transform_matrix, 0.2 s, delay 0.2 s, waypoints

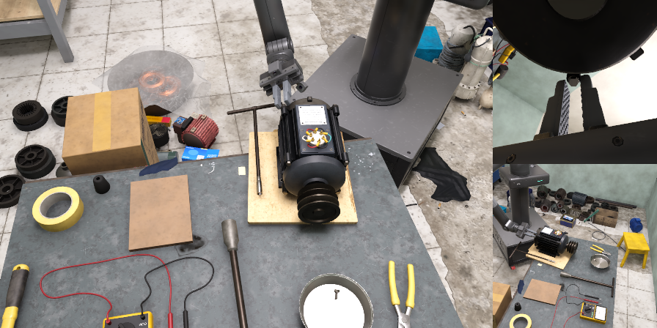R 509 -95 162, 82 57 0, -49 70 52, 15. Camera 1180 293 871, -50 -38 -78, -59 81 -1
matrix: -0.296 -0.490 0.820 0.509 0.429 0.698 0.573 -0.095 -0.853 0.521 0.003 0.162; gripper: 0.015

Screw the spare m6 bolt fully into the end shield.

matrix: -0.180 -0.545 0.819 0.510 0.267 0.774 0.574 -0.095 -0.947 0.322 0.006 0.162; gripper: 0.007
